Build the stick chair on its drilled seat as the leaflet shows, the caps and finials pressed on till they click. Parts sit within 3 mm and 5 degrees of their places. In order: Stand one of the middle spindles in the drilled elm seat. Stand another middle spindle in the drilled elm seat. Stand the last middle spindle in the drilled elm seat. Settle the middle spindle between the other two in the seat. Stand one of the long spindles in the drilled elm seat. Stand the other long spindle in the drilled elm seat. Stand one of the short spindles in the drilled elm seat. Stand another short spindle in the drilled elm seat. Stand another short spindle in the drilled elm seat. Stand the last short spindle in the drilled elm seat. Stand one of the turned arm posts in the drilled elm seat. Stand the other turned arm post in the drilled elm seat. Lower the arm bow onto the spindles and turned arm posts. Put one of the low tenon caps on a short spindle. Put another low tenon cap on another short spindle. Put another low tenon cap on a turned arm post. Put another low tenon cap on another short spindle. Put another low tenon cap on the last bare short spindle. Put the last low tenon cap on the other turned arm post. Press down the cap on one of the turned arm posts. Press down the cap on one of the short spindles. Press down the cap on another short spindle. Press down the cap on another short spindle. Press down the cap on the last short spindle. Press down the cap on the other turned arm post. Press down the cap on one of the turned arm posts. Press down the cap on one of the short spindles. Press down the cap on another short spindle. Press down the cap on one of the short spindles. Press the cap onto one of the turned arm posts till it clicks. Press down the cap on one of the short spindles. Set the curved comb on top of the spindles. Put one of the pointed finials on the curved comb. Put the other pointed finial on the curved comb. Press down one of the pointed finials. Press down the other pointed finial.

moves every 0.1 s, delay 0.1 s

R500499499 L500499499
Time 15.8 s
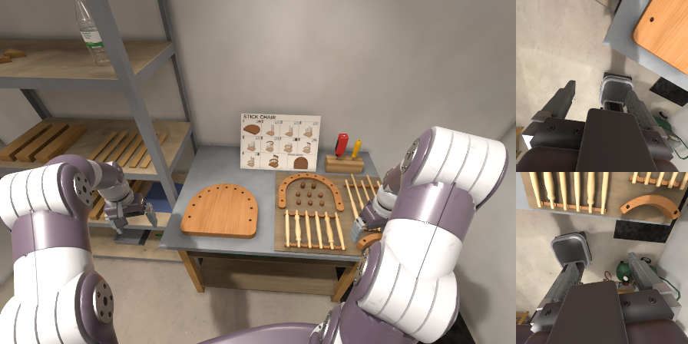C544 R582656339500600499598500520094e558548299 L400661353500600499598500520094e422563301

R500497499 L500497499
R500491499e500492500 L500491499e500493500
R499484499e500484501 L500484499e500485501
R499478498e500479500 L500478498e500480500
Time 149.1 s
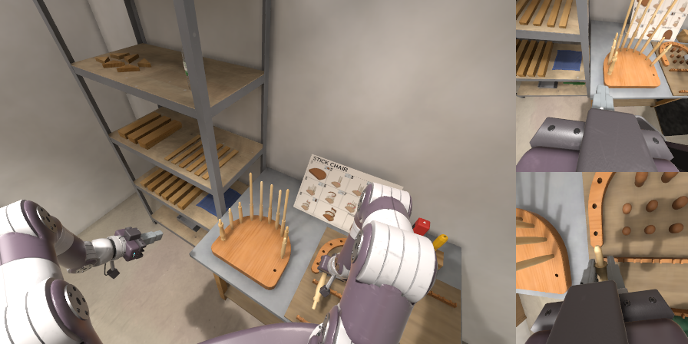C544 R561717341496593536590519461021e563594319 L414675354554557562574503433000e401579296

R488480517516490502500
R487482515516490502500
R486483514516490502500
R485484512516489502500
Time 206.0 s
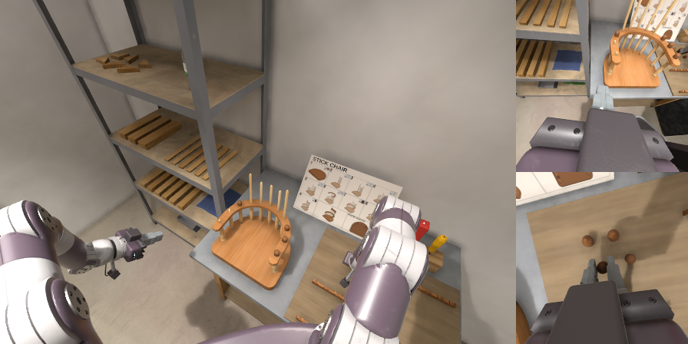C544 R596731352524590535583500444021e579612325 L414676354554557562574503433000e401579296

R468461512500490501500
R464463513500489500500
R461464514500489500500
R460465515500488501500
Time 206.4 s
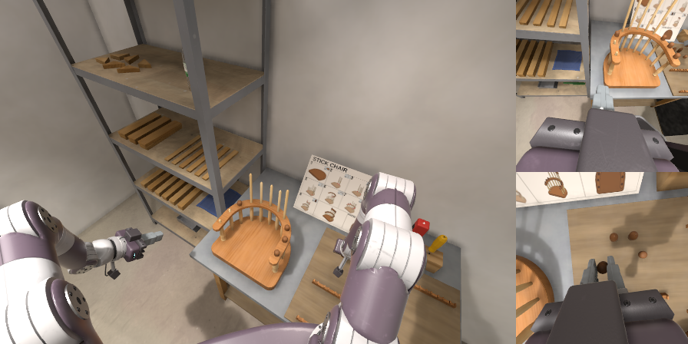C544 R582714358519590538590499456021e570595328 L414676354554557562574503433000e401579296

R459467515500487501500
R457469515500487501500
R456471516500487501500
R455473516500487501500
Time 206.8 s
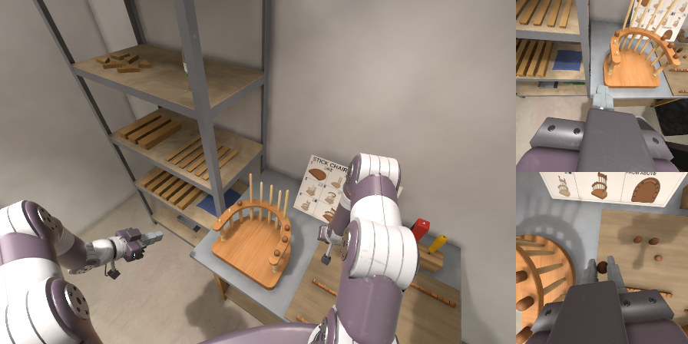C544 R564700365512590541596500473021e556581328 L414676354554557562574503433000e401579296

R454474517500487501500
R452477517500487501500
R451479517500487500500
R451480517500486500500
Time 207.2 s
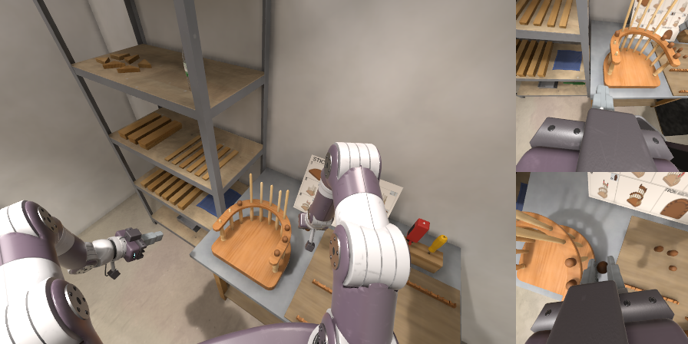C544 R544690373504590542600500492021e543572327 L414676354554557562574503433000e401579296

R450483517500487501500
R450485518500488501500
R449487518500488501500
R448490517500488501500
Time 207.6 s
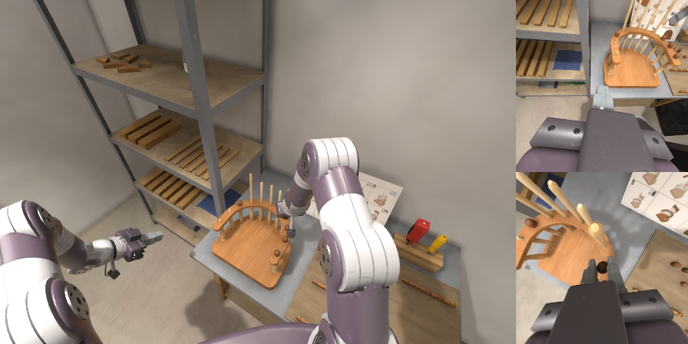C544 R523683381496591542599500511021e531568326 L414676354554557562574503433000e401579296

R447493517500488500500
R446496517500489500500
R446500517501490501500
R447504517501491501500
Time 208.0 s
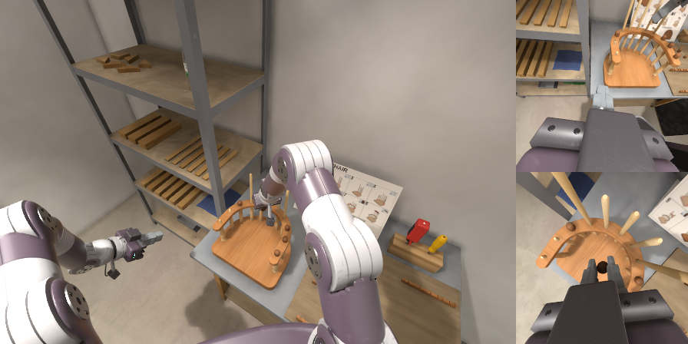C544 R501681390489591540596500528021e520571327 L414676354554557562574503433000e401579296

R448508516501491501500
R449512516500491501500
R454516515500493501500
R461520513501494501500
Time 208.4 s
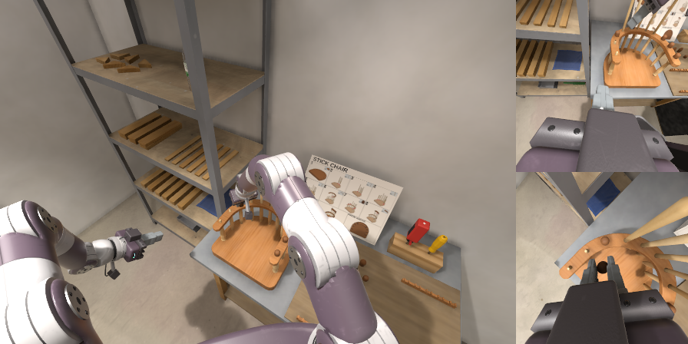C544 R479685398484591538592500540021e509582330 L415676354554557562574503433000e402579296

R472519509501495501500
R486515504
R495509500
R500504499
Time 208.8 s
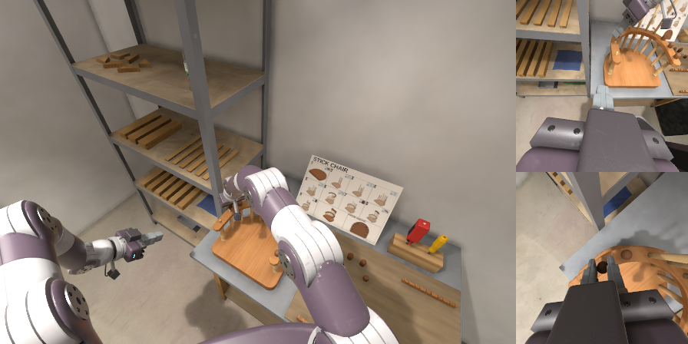C544 R469693401481591537590500545021e503595332 L415676354554557562574503433000e402579296

hold
hold
hold
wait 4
R502502499
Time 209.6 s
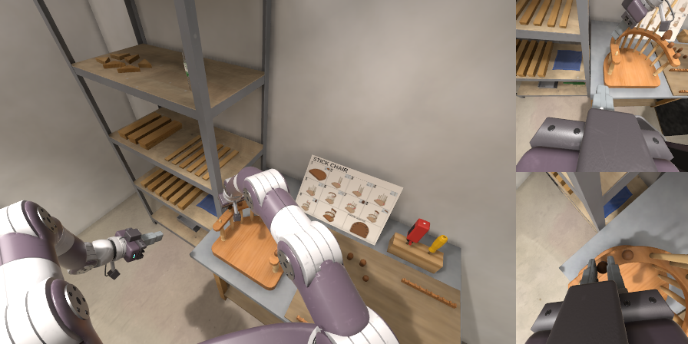C544 R468694401481591538590500545021e503596332 L415676354554557562574503433000e401579296

R501506499
R501509499
R501509499
R501509499
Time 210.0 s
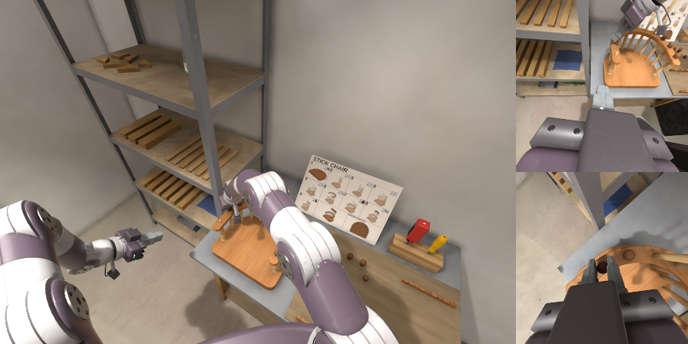C544 R468697401481591537590500545021e503598333 L415676354554557562574503433000e402579296

R501508498
R501504498
hold
R502500499
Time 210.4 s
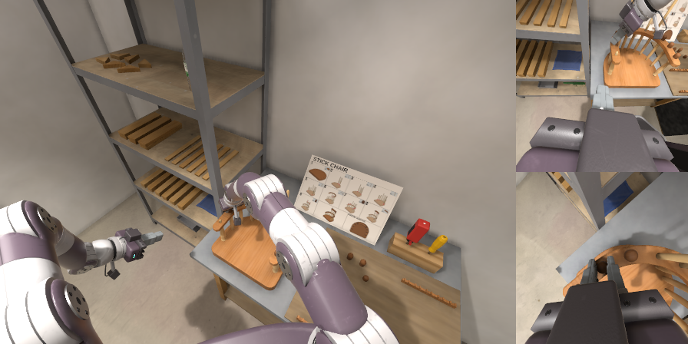C544 R468700401481591538589500545021e502601333 L415676354554557562574503433000e401579296

hold
R501500499500500500513
R501500499
hold
hold
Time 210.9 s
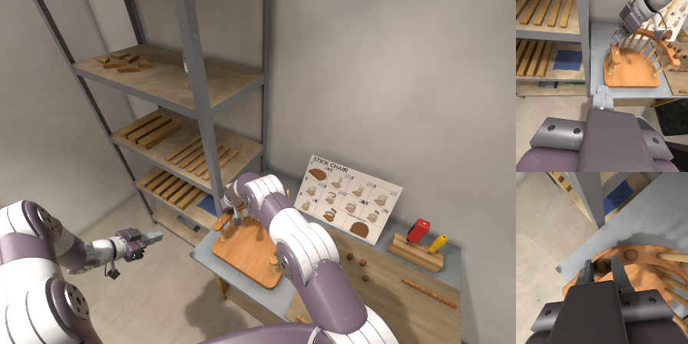C544 R468701401481591538589500545034e502601333 L415676354554557562574503433000e401579296

R501497499
R501491499
R503484498
R510477492500501500500
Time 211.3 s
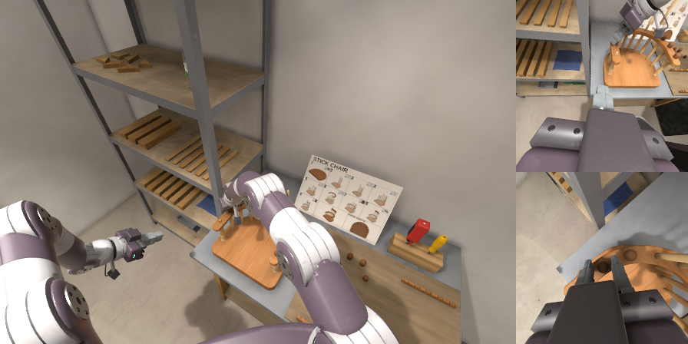C544 R468698401481591538589500545034e503600333 L415676354554557562574503433000e402579296

R519473485500502500500
R529475478500503500500
R538480474500505500500
R544484474499506499500
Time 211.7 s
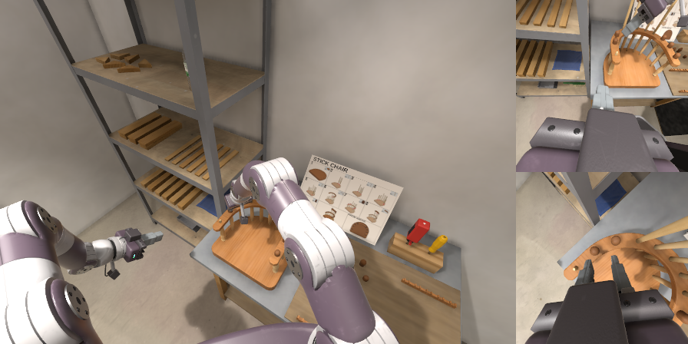C544 R478688394482590539591500541034e507585330 L415676354554557562574503433000e402579296

R546488475499507499500
R548492477499508500500
R550495478499509500500
R552498480499509499500
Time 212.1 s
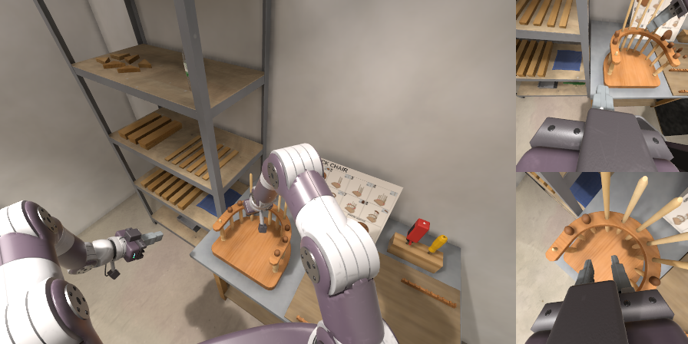C544 R497683383487590541595500531034e516572325 L415676354554557562574503433000e401579296

R553500481500510499500
R554503482500512500500
R554506482500512500500
R553509482500513499500
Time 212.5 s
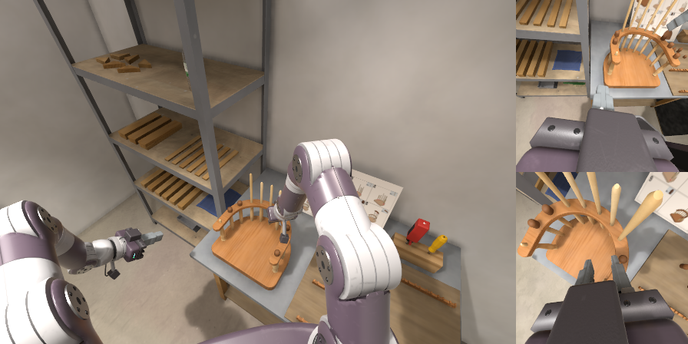C544 R519684374493590542599501515034e526568323 L414676354554557562574503433000e401579296

R553510483499514499500
R552512483499514499500
R551514483500514499500
R551516482500514499500
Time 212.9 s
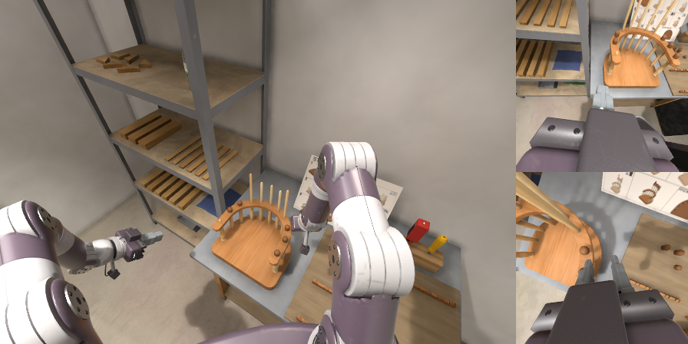C544 R541689367501591542600501495034e538569323 L414676354554557562574503433000e401579296

R550517482500514499500
R549519481500515499500
R549520482500515499500
R548522482500515499500
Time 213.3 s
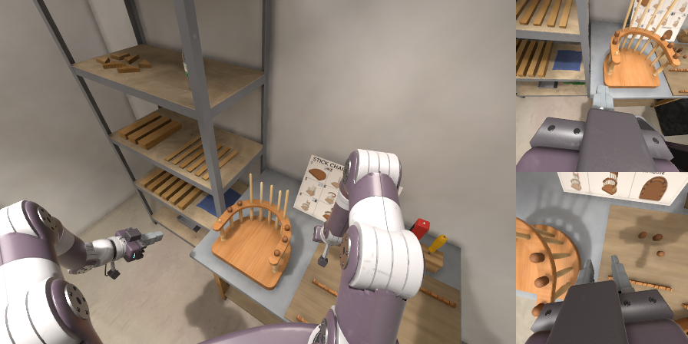C544 R562697359510591541597500474034e552575324 L414676354554557562574503433000e401579296

R546524482500515499500
R545526482500514499500
R544528482500514500500
R543529483500513500500
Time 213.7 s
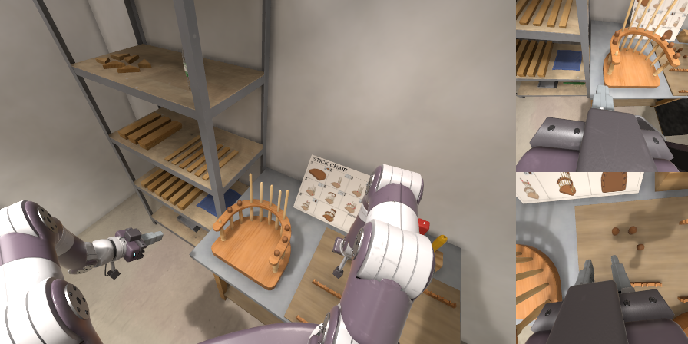C544 R582708351519591537589501454034e566585324 L414676354554557562574503433000e401579296

R542531484500512499500
R541532486500512499500
R539533489500511499500
R534533492500509499500e527534502 Le500500499
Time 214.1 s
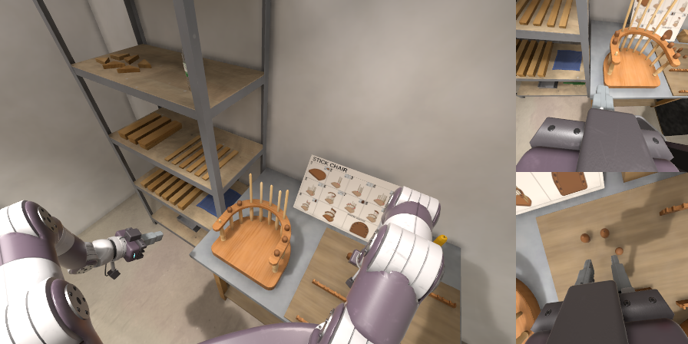C544 R600722346525591534579501439034e580599320 L414676354554557562574503433000e401579296

R528531494500507499500
R518524496500505499500
R508515498
R501507498
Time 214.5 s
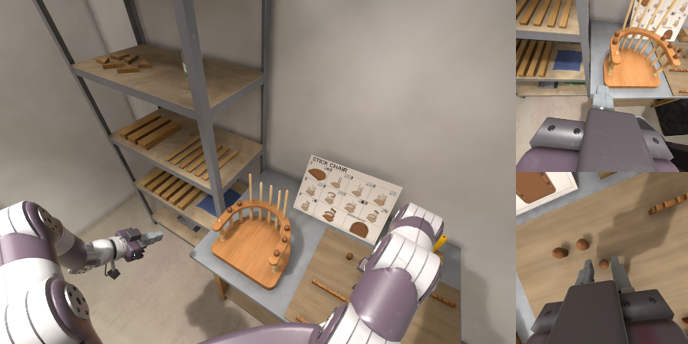C544 R610735344528591531574500432034e588613319 L414676354554558562574503433000e400580296

hold
hold
hold
hold
hold
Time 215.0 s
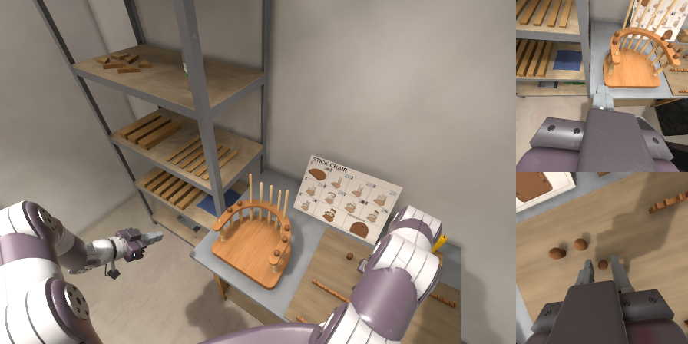C544 R610736344529591531574500432034e588615319 L414676354554557562574503433000e401580296

hold
R499499499
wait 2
R499506499
R499514499
R499515499
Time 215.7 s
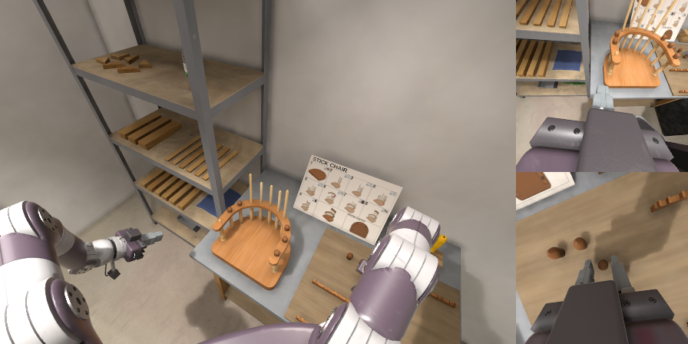C544 R610737344529591531574500432034e588616320 L414676354554557562574503433000e401580296

R499512499
R500506499
hold
hold
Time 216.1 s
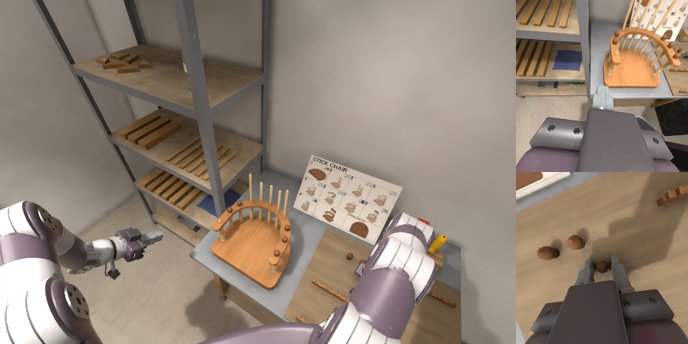C544 R610743344529591531574500432034e588622319 L414676354554557562574503433000e401580296

hold
R500499499500500500466
hold
hold
hold
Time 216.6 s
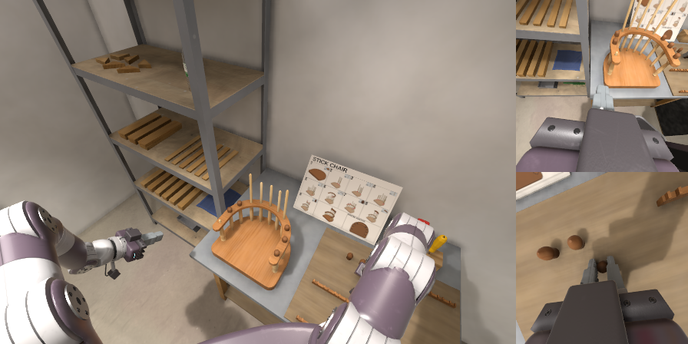C544 R610743344529591531574500432021e588622319 L414676354554557562574503433000e401580296

R499498499
R499491500
R499483500
R494473498500499500500
R487465497500498500500
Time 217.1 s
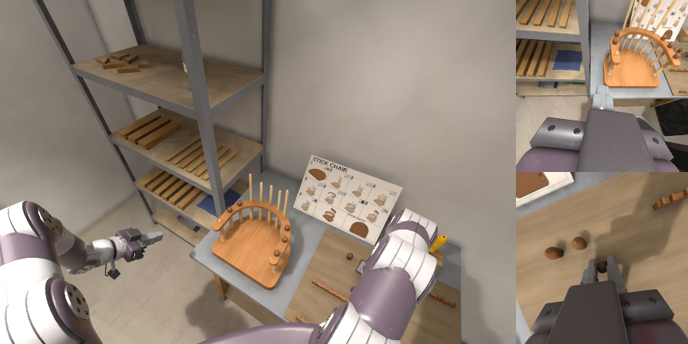C544 R609738344529591531574500432021e588618319 L414676354554557562574503433000e401580296

R475465497500495500500
R464468496500493500500
R457470499500490500500
R454472503500488501500
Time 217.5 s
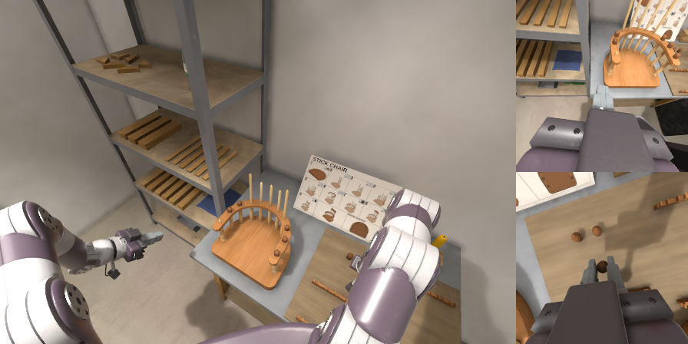C544 R597723343527590533579499439021e583603322 L414676354554557562574503433000e401580296

R452474506500487501500
R451475507500486501500
R451476509500485501500
R451477510500484501500
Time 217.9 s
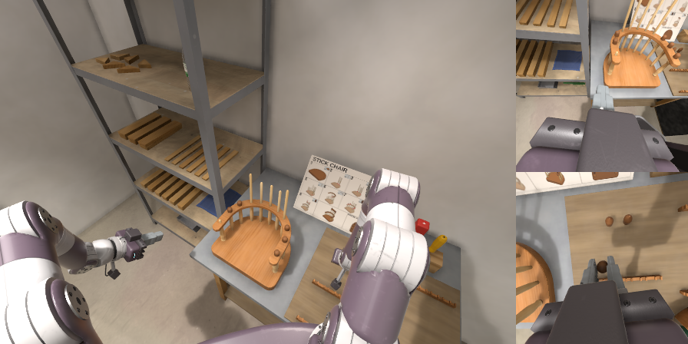C544 R576711346519591538590499456021e569591327 L414676354554557562574503433000e401580296

R450478511500483501500
R450479512501483501500
R449480512501483501500
R448482512500483501500
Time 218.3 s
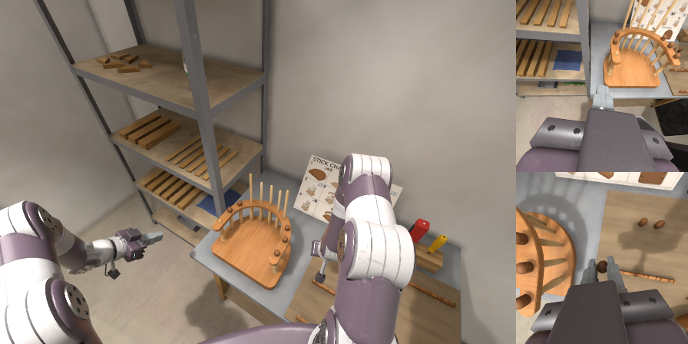C544 R555702351509591541598499479021e552581329 L414676354554557562574503433000e401580296

R448483513500483501500
R449484513500483501500
R448485513500484501500
R448486514500484501500
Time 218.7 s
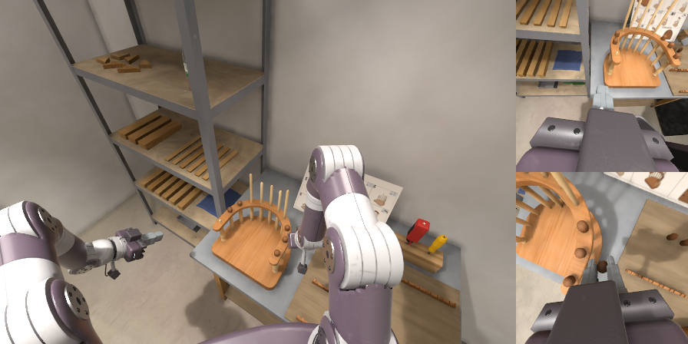C544 R533695357499591542600499504021e536574327 L414676354554557562574503433000e401580296

R448488514500485501500
R448489514500486501500
R448490514500487501500
R448492515500487501500
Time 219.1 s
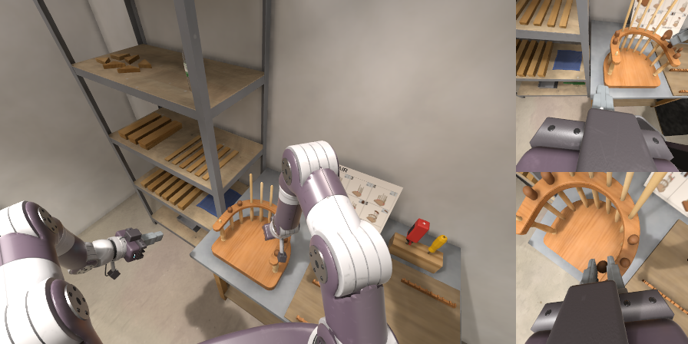C544 R510690364490591541597499525021e522570324 L414676354554557562574503433000e401580296

R448494516500488501500
R448495517500489501500
R449497518500490501500
R450499519501491501500
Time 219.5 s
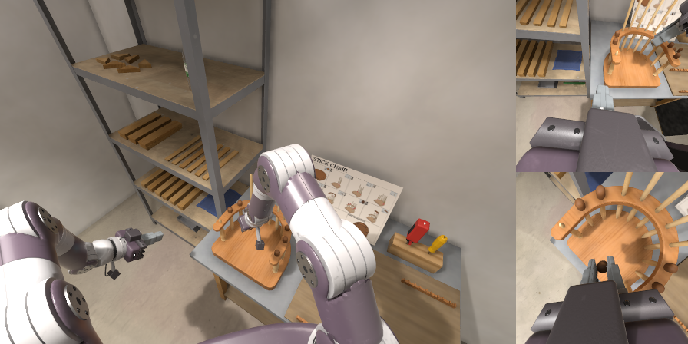C544 R487688372483591538591500541021e511572323 L415676354554557562574503433000e402580296

R451501521501493500500
R453504523500494500500
R458507522501495501500
R466510519501496501500
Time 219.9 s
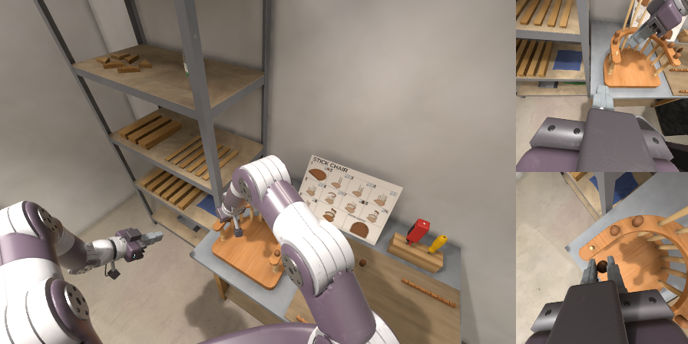C544 R467689382479591536586500551021e502580325 L415676354554557562574503433000e402579296

R480511512501497501500
R492510505
R498505501
hold
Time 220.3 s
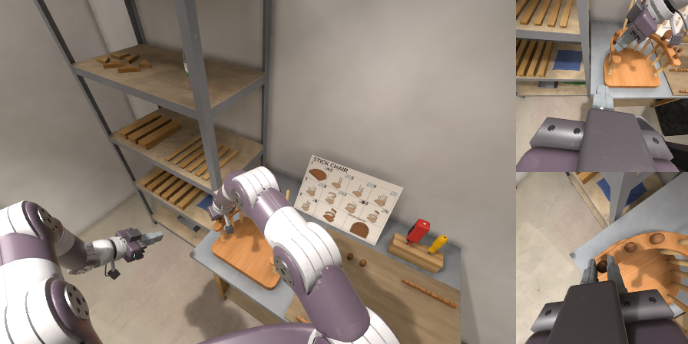C544 R459694387477591536584500553021e497589327 L415676354554557562574503433000e402579296

R501500499
hold
hold
hold
R502499499
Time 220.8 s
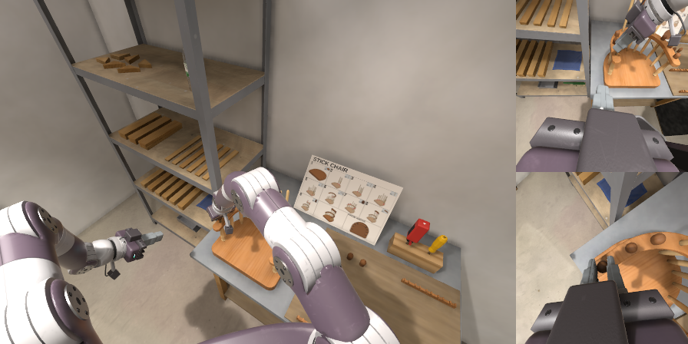C544 R459694387477591536585500553021e497590327 L415676354554557562574503433000e402580296

R503498499
hold
hold
hold
R501503499
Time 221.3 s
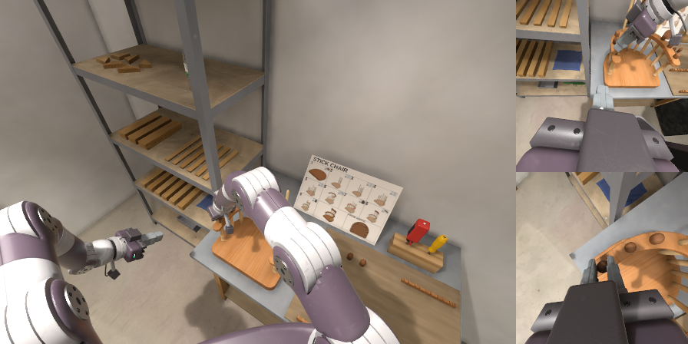C544 R459694387477591536585500553021e497590327 L415676354554557562574503433000e402580296

R502507498
R502509498
R502509499
R501509499
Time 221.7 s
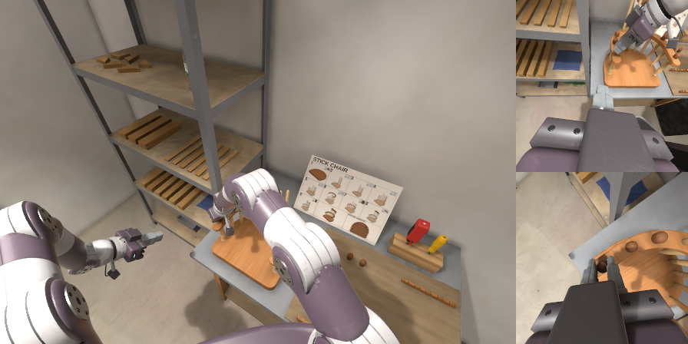C544 R459697387477591536585500553021e497592328 L415676354554557562574503433000e402580296

R501508499
R501504499
hold
hold
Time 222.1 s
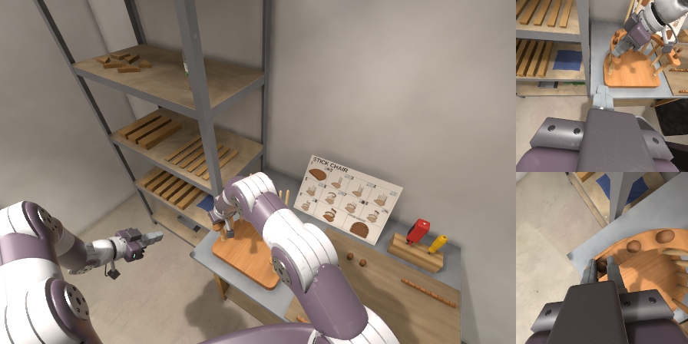C544 R459700387477590536585500553021e497595328 L415676354554557562574503433000e402580296

R502500499500500500513
hold
R501500499
hold
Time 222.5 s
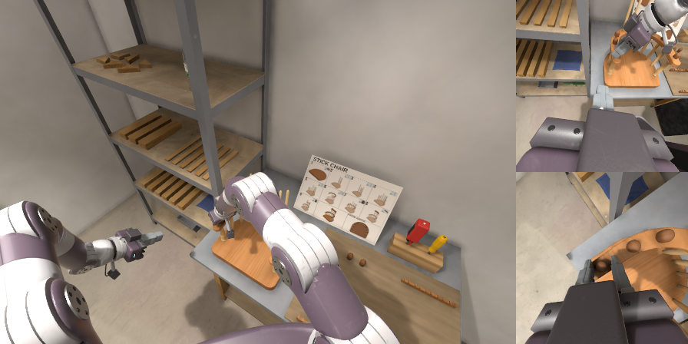C544 R460701387477591536585500553034e497595328 L415676354554557562574503433000e402580296

R501494499
R501487499
R501482499
R501481499
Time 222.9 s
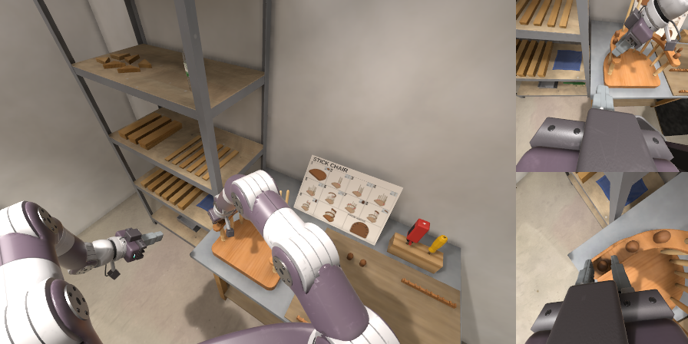C544 R460697387477590536585500553034e497593328 L415676354554557562574503433000e402579296

R501486499
R502493499
hold
hold
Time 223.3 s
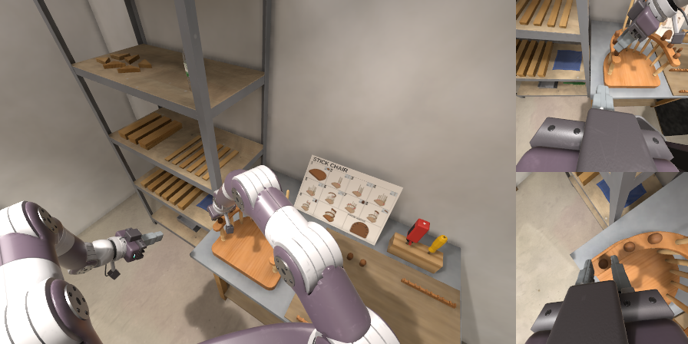C544 R460693387477590536584500553034e498588327 L415676354554557562574503433000e402580296

hold
R499500501500500500466
R498501503
R498502503
R500504501
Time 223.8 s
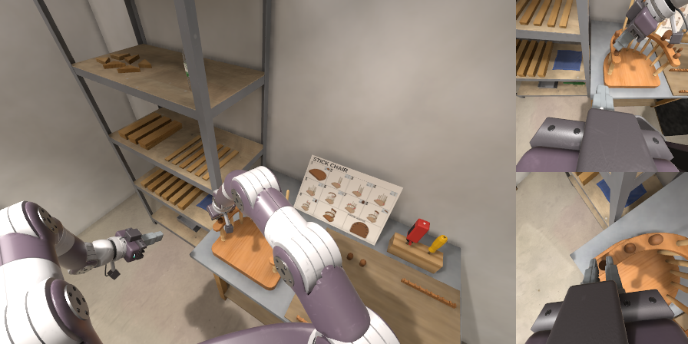C544 R459693388477591536584500554001e497590327 L415676354554557562574503433000e402580296

R501509499
R502513498
R502511498
R503513496
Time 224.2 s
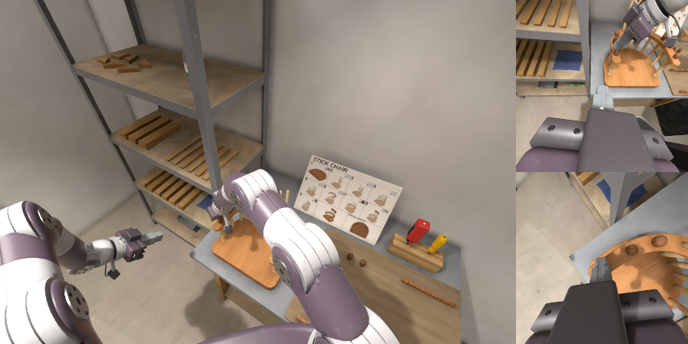C544 R458696389477590537585500553000e497592328 L415676354554557562574503433000e402580296

R503508498
R504500501
R509491511499502499500
R515483523500505500500
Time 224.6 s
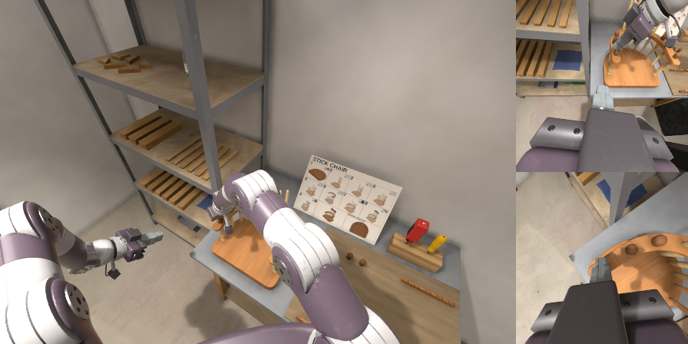C544 R459696389477590536585500553000e497593329 L414676355554557562574503433000e401580297

R520489529500507500500
R522502529500506500500
R515510519500504500500
R507514507
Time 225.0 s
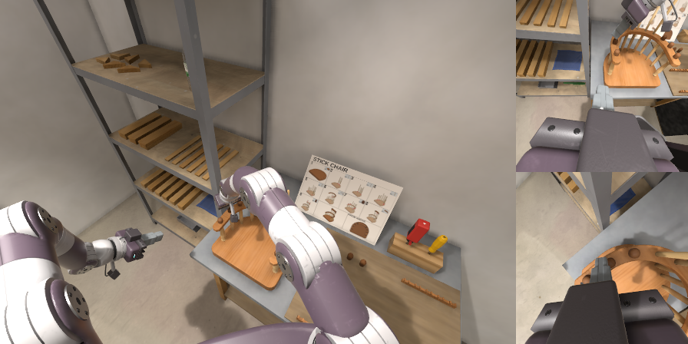C544 R466693401481591537589500546000e502595332 L415676354554557562574503433000e402579296

R502514500
R502513496
R503511495
R503507497
